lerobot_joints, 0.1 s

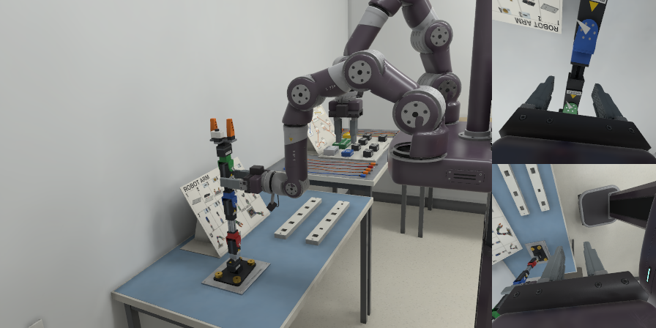R joints -35 11 8 127 0 34 -55, 303 -23 443, -1 -1 -100, -100 0 1, 37. L joints 0 52 44 81 1 -88 0, 610 193 352, 100 2 0, -2 100 0, 72. Torso joints 853. Base. Camera -77 1211 762, 50 -82 -29, -86 -50 -8
{"right_j1.pos": -34.6, "right_j2.pos": 10.6, "right_j3.pos": 8.2, "right_j4.pos": 127.1, "right_j5.pos": -0.2, "right_j6.pos": 34.4, "right_j7.pos": -55.0, "right_grip.pos": 40, "left_j1.pos": -0.1, "left_j2.pos": 52.3, "left_j3.pos": 43.9, "left_j4.pos": 81.4, "left_j5.pos": 1.3, "left_j6.pos": -87.8, "left_j7.pos": -0.2, "left_grip.pos": 77, "t1.pos": 853.4, "forward.pos": 0.0, "left.pos": 0.0, "turn_left.pos": 0.0}

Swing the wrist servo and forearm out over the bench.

{"right_j1.pos": -34.6, "right_j2.pos": 10.6, "right_j3.pos": 8.2, "right_j4.pos": 127.1, "right_j5.pos": -0.2, "right_j6.pos": 34.4, "right_j7.pos": -55.0, "right_grip.pos": 40, "left_j1.pos": 0.0, "left_j2.pos": 52.6, "left_j3.pos": 43.4, "left_j4.pos": 81.0, "left_j5.pos": 1.2, "left_j6.pos": -86.8, "left_j7.pos": -0.2, "left_grip.pos": 77, "t1.pos": 853.4, "forward.pos": -0.1, "left.pos": -0.1, "turn_left.pos": 0.0}
